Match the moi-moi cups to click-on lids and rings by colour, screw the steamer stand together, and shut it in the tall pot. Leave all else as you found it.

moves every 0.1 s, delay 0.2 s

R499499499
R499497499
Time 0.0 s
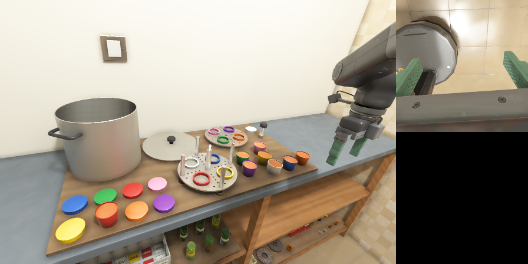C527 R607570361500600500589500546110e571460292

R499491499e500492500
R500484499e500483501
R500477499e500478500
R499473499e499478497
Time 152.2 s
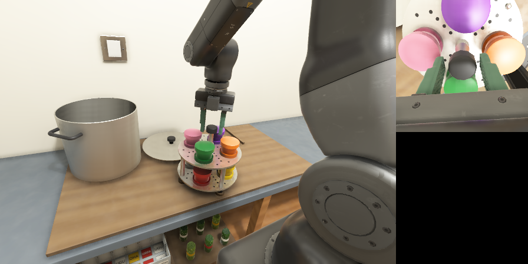C527 R513565382500600500600500499046e531436324

R501499499500444500500
R501500499500445499500
R500500500500445499500
R500500500500444500500
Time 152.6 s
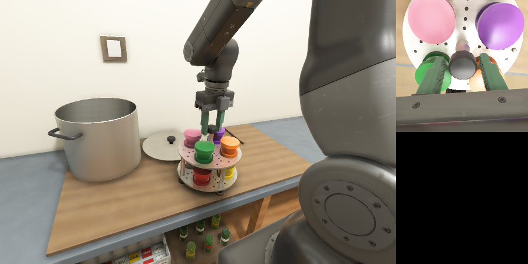C527 R513565382500600500569500573046e531436324

R500499499500444500500
R501499499500445500500
R501499499500445500500
R501500500500445500500
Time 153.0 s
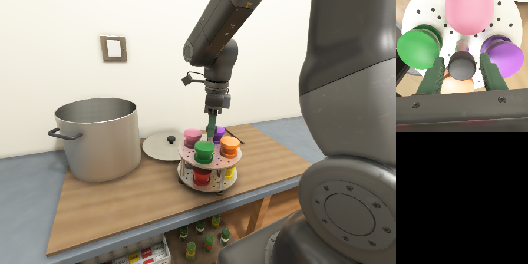C527 R513565382500600500493500600046e531436324

R500500499500444500500
R500500499500444500500
R500499499500445500500
R500499500500445500500
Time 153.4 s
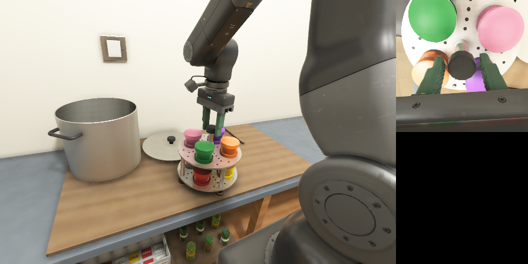C527 R513565382500600500422500562046e531436324

R500499500500444500500
R501500499500448500500
R501500499500468500500
R501499499500488500500
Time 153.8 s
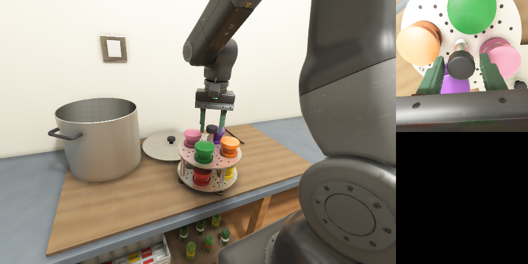C527 R513565382500600500401500485046e531436324

hold
R500499499500501501475
R500500500
R500500500500500500500
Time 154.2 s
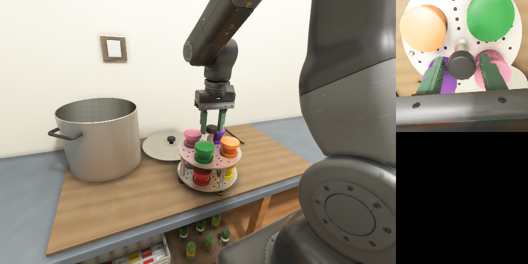C527 R513565382500600500406500466046e531436324

hold
hold
hold
R500499499500504500500
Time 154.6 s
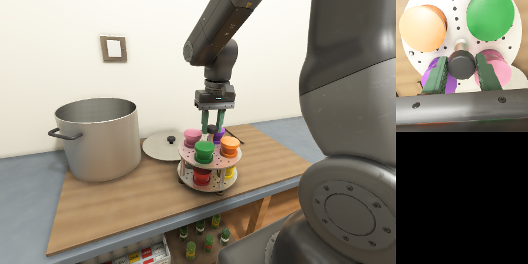C527 R513565382500600500406500466034e531437324

R500499499500523500500
R500499499500544500500
R500499499501554500500
R500499499501555500500
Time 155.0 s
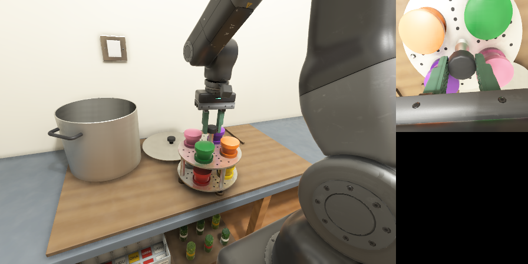C527 R513565382500600500401500489034e531437324

R500499499500555500500
R500499499500555500500
R499499499500556500500
R499499499500556500500
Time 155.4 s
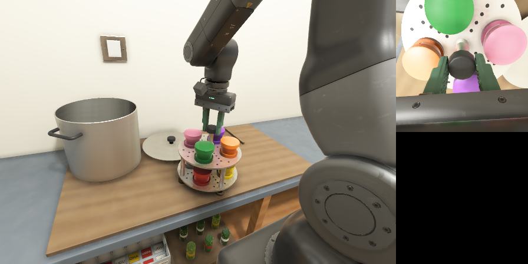C527 R513565382500600500424500565034e531436324

R499499499500556500500
R499499499500555500500
R499499499501555500500
R499499499501556500500
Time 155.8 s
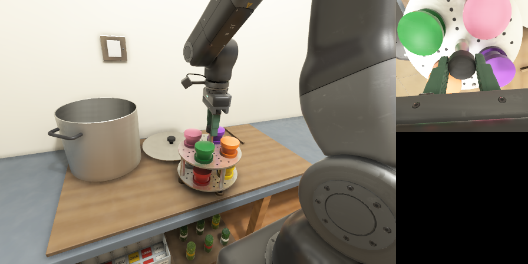C527 R513565382500600500497500600034e531437324

R499499499501556500500
R499499500501556500500
R499499500501555500500
R500499500501555500500
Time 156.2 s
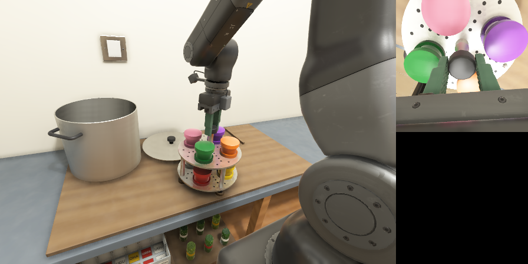C527 R513565382500600500572500570034e531437324

R500499500501556500500
R500499500501556500500
R500499500501555500500
R500499500500555500500
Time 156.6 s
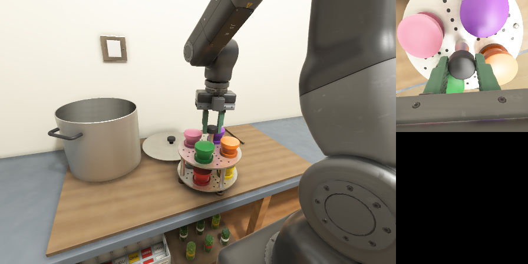C527 R513565382500600500600500494034e531436324

R500499500500556500500
R500499500500556500500
R500498499500556500500
R500498499500556500500
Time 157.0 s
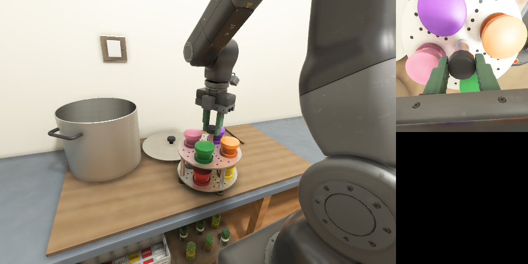C527 R513565382500600500564500423034e531437324

R500498499500555500500
R500498499500555500500
R500498499500556500500
R500498499500552500500
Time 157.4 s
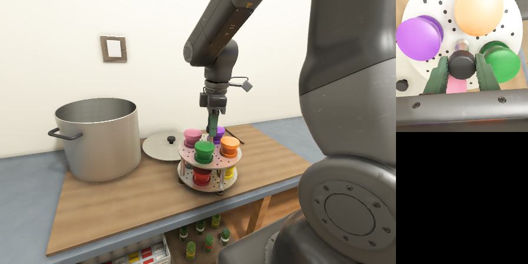C527 R513565382500600500486500401034e531437324

R500498499500533500500
hold
hold
hold
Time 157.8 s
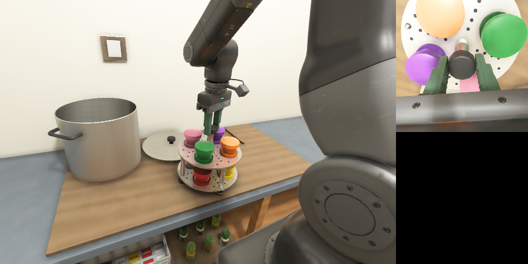C527 R513565382500600500433500426034e531437324

R500498499500500500512
hold
hold
hold
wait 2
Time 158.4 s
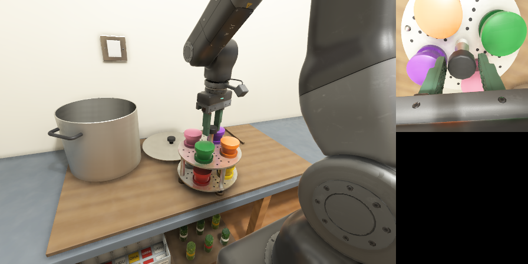C527 R513565382500600500432500426046e531436324

R501500499500488500500
R501500499500466500500
R501500499500451500500
R500500499500446500500
